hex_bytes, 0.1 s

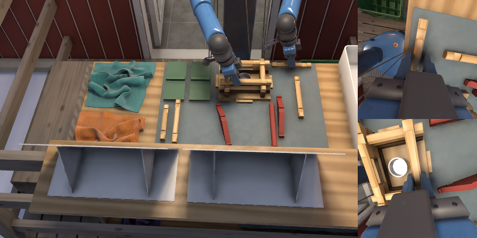R 151 1255 1046, 36 93 -3, -7 0 -100, 19. L 404 1310 1188, 25 97 -2, -9 0 -100, 32. Base. Camera 1366, -6 82 57, 100 7 0

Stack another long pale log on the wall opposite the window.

7F37FF823800800800FFF7F37FE859800800800A7F800800800
